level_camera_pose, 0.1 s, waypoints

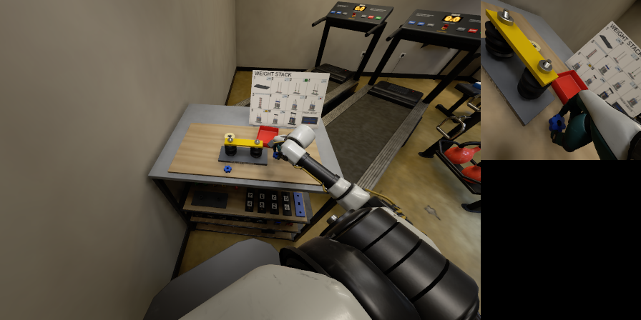R 177 573 520, 1 100 0, -23 0 97, 15, tips 15 25 124, 15 67 126, 7 43 67, -10 40 59, -21 40 54. Base. Head -28 49. Camera 1506, 0 76 64, 100 0 0
R544643380501600500477500597015t500500500i500500500m500500500r500500500l500500500 B500500500 E500500

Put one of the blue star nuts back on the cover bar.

R539626380500600501460500592001t501509498i501489497m500500497r500501498l500501498 B500500501 E505499
